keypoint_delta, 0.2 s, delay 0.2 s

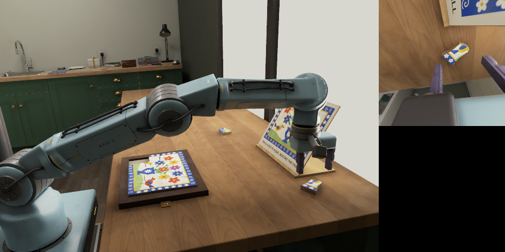R 270 335 643, 0 100 0, 98 0 18, 70. Base. Camera 397, -2 30 95, 100 5 0

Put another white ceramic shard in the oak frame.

R499536501505499500496499498 B500500500
